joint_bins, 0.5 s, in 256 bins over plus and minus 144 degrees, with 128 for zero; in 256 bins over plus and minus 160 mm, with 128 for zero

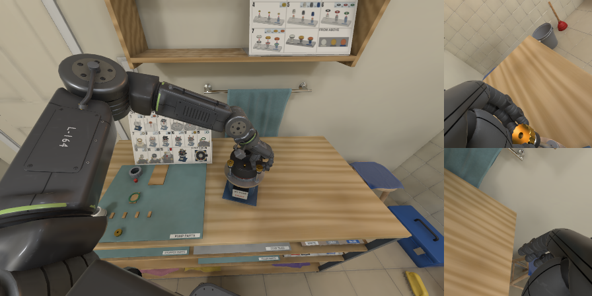R joints 28 105 -4 120 96 -71 29, 419 -383 383, 0 0 -100, 100 0 0, 81, tips 13 -10 103, 18 89 104, 3 90 105, -11 90 102, -24 88 86. L joints 116 28 -122 105 113 -31 -7, 490 7 225, 0 2 -100, -34 94 2, 16, tips 12 -24 104, 19 -53 105, 5 -52 104, -8 -34 52, -18 -33 46. Torso joints 720. Base. Head 18 42. Camera 132 26 617, 71 23 -67, 31 -95 0

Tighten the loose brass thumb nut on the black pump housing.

128 128 128 128 128 128 128 255 128 128 128 128 128 128 128 128 128 128 128 128 128 128 128 117 120 140 108 139 97 83 3 126 135 132 128 125 129 128 124 129 128 128 126 128 127 126 128 128 128 128 128 128
